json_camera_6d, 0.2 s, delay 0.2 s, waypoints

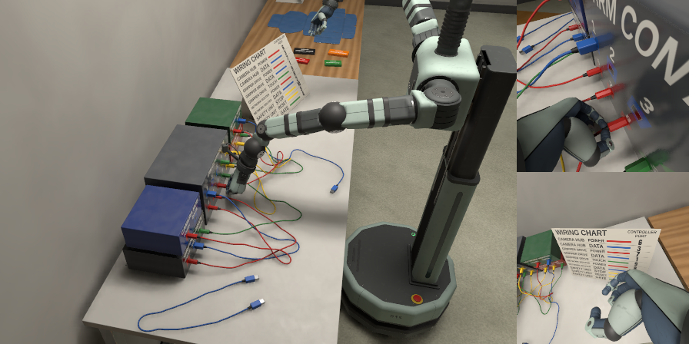R 235 -548 1738, -9 95 -30, -55 20 81, 14, tips 14 20 91, 14 58 91, 6 36 62, -8 34 55. L -107 55 1525, -43 24 87, 8 -95 30, 0, tips 12 -32 90, 16 -44 91, 5 -38 53, -8 -36 47. Base. Camera 1867, -1 -76 -65
{"right": {"position": [0.235, -0.548, 1.738], "rotation": [-0.831, -0.239, -0.503, -0.549, 0.203, 0.811], "gripper": 0.014, "thumb": [0.014, 0.020, 0.091], "index": [0.014, 0.058, 0.091], "middle": [0.006, 0.036, 0.062], "ring": [-0.008, 0.034, 0.055]}, "left": {"position": [-0.107, 0.055, 1.525], "rotation": [-0.898, -0.204, -0.390, 0.084, -0.949, 0.304], "gripper": 0.000, "thumb": [0.012, -0.032, 0.090], "index": [0.016, -0.044, 0.091], "middle": [0.005, -0.038, 0.053], "ring": [-0.008, -0.036, 0.047]}, "base": [0.000, 0.000, 0.000]}

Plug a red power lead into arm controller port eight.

{"right": {"position": [0.231, -0.548, 1.741], "rotation": [-0.834, -0.241, -0.496, -0.542, 0.193, 0.818], "gripper": 0.015, "thumb": [0.014, 0.020, 0.091], "index": [0.014, 0.059, 0.091], "middle": [0.006, 0.036, 0.062], "ring": [-0.008, 0.033, 0.055]}, "left": {"position": [-0.111, 0.054, 1.523], "rotation": [-0.889, -0.221, -0.400, 0.102, -0.949, 0.298], "gripper": 0.000, "thumb": [0.018, -0.052, 0.076], "index": [0.021, -0.025, 0.076], "middle": [0.005, -0.038, 0.053], "ring": [-0.008, -0.035, 0.047]}, "base": [0.000, 0.000, -0.001]}
